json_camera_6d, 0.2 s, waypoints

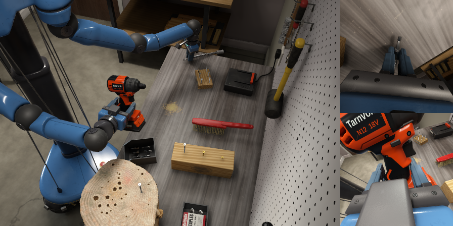R -171 -32 1130, 29 -53 80, 94 30 -14, 60. L 113 -319 1710, -3 54 84, -36 -79 49, 14. Base. Camera 1214, -2 -59 -80
{"right": {"position": [-0.171, -0.032, 1.130], "rotation": [0.161, -0.794, -0.586, 0.944, 0.297, -0.142], "gripper": 0.060}, "left": {"position": [0.113, -0.319, 1.710], "rotation": [-0.933, 0.286, -0.219, -0.359, -0.792, 0.494], "gripper": 0.014}, "base": [0.000, 0.000, 0.000]}

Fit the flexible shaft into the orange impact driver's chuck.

{"right": {"position": [-0.173, -0.034, 1.129], "rotation": [0.157, -0.792, -0.590, 0.941, 0.301, -0.153], "gripper": 0.050}, "left": {"position": [0.113, -0.331, 1.695], "rotation": [-0.930, 0.296, -0.219, -0.367, -0.788, 0.495], "gripper": 0.000}, "base": [0.000, 0.000, -0.001]}
